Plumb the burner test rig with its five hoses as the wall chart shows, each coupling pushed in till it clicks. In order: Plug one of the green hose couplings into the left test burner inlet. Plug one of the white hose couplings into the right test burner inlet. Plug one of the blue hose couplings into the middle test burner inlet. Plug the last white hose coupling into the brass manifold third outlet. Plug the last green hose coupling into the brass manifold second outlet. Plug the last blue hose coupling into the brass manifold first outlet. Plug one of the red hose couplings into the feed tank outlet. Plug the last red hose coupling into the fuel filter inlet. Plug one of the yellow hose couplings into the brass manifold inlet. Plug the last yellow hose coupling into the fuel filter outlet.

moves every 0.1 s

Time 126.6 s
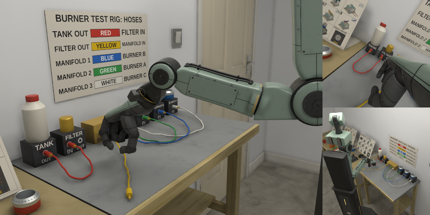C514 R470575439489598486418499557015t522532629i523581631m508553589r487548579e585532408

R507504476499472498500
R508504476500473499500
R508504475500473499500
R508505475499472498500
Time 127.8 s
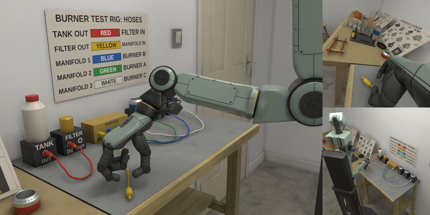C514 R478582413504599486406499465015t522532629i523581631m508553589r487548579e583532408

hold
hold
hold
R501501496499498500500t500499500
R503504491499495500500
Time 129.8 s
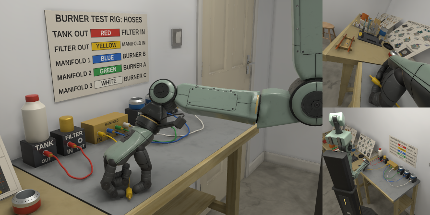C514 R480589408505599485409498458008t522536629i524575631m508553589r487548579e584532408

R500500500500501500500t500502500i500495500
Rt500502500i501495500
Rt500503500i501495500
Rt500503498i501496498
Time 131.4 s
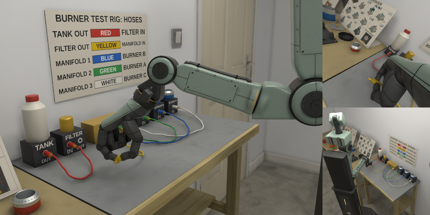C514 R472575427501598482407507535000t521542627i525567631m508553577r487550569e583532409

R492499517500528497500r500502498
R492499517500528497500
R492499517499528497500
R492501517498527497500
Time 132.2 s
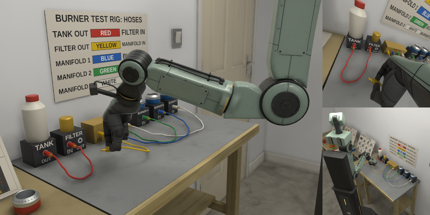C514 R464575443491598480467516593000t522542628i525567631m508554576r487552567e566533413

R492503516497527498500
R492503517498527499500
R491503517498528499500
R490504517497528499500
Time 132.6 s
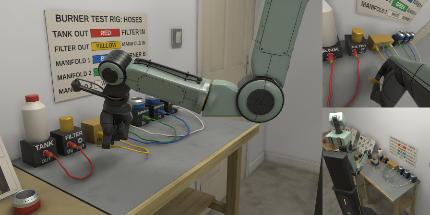C514 R460576450484597480509521597000t522542628i525567631m508554576r487552567e554531415

R489504519497527500500
R486504521497527500500
R484505521498526500500
R482506522498523501500
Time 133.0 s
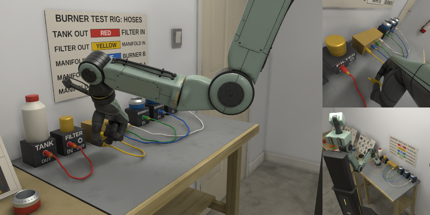C514 R454579459476596484548525584000t522542628i525567631m508554576r487552567e539528420

R480506522498518501500
R481505520499512500500
R483505516500507500500
R487504511500504501500
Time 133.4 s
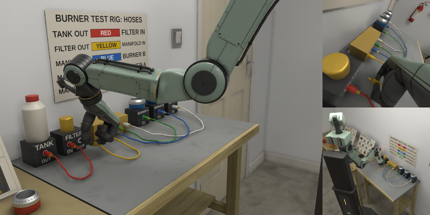C514 R445582468473595488564528572000t522542628i525567631m508554576r487552567e527522425

R490502508500502501500t505523487
R493501505
R496500502
R499500501
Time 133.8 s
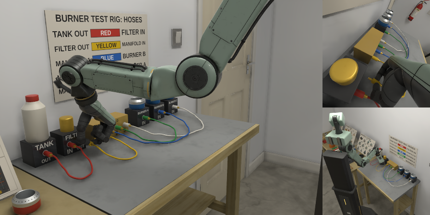C514 R442582470472595488565528571000t522542628i525567631m508554576r487552567e523520427

hold
R500500500
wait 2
R498500501500499500500
R495500503501498500500
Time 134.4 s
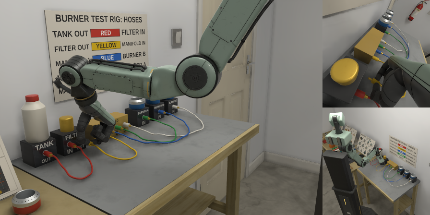C514 R442582471472595488564528571000t522542628i525567631m508554576r487552567e523520427

R493500505501498500500
R491500506500498500500
R492500506
R494500505
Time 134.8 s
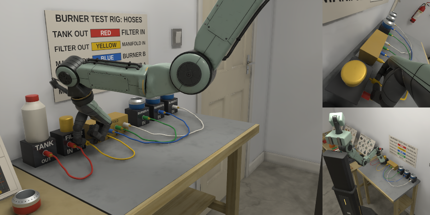C514 R438583473472595488562528573000t522542628i525567631m508554576r487552567e520518428

R495499504
R496499503
hold
Rt506523488i505477483
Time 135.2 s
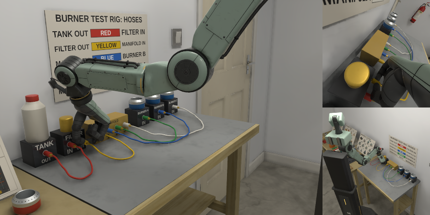C514 R437583474472595488562528573000t521542628i525568631m508554576r487552567e519517429

hold
hold
R497499502500501500500
R496499503500502499500
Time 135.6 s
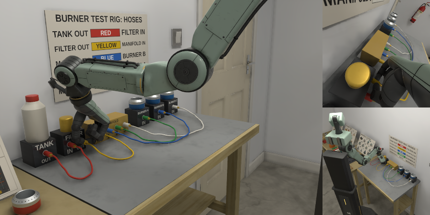C514 R437583474472595488563528573000t522542628i525568631m508554576r487552567e518517429

R495499504500503499500
R494499504500504499500
R493499505500503500500
R492499506499502500500
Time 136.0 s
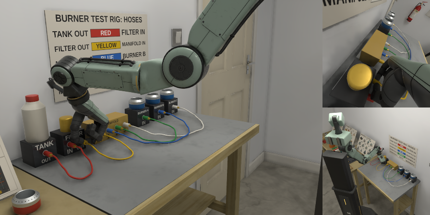C514 R436583474473596489567527570000t521542628i525568631m508554576r487552567e515515430

R490498507
R489499508t505523487
R490499508
hold
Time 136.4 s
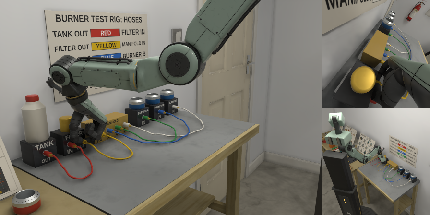C514 R435582476473596488567527569000t519542627i525568631m508554576r487552567e513513431

hold
R496499502t505517491i504482489
R499499500t502506497i501493496
R499499500500500500500t500499500i501500500
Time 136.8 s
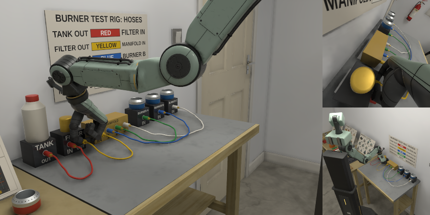C514 R435582476473596489567527569000t519542628i524568631m508554576r487552567e514514431

R500499500
R505494498t500499500i500501500
R512487495
R520480490501497498500t500497499i499503499
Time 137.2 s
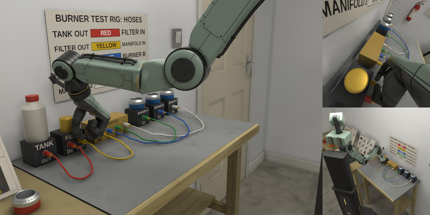C514 R439578474473596489567527569002t519540627i525569631m508554576r487552567e517516430

R527475485502493497500t501493501i499508500m500499504r500498504
R529477481504488495500t502490503i499511500m500499508r500497507
R529482478506482493500t503488503i499512500m500498509r500497509
R527486476507478492500t502488502i499511500m500500507r500498507
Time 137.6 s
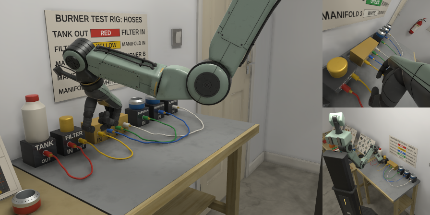C514 R452569466483598491552517584019t521529630i523582631m508552584r487549575e529523423

R526488475508477491500t500489504i498511501m500500506r500499505
R525488476509479492500t499494502r500500503
R523486478508481494500t500498500r500500502
R519486483505486496500
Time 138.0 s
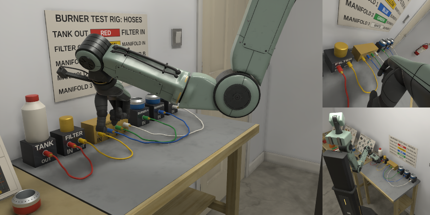C514 R462562456494600500525502597031t521521632i522591632m508552589r487548579e543529416

R513488489503493498500r500500501
R506492495t500500499
R502498498
R500500500
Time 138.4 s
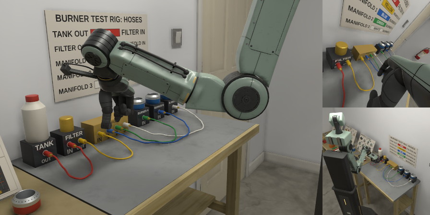C514 R465560454495600502521499598031t521522630i522591632m508552589r487548580e547530414

hold
hold
hold
hold
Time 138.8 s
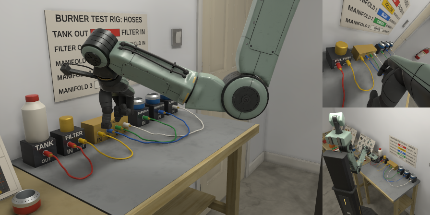C514 R465560454495600501522500598031t521522630i522591632m508552589r487548580e547530415

hold
hold
hold
hold
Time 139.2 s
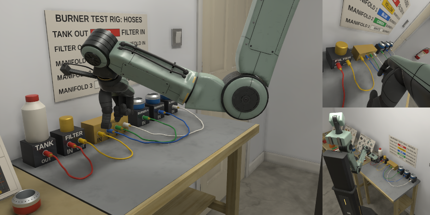C514 R465560454495600501522500598031t521522630i522591632m508552589r487548580e547530415

hold
hold
hold
hold
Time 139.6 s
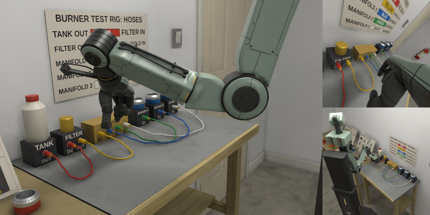C514 R465560454495600501522500598031t521522630i522591632m508552589r487548580e547530415

done
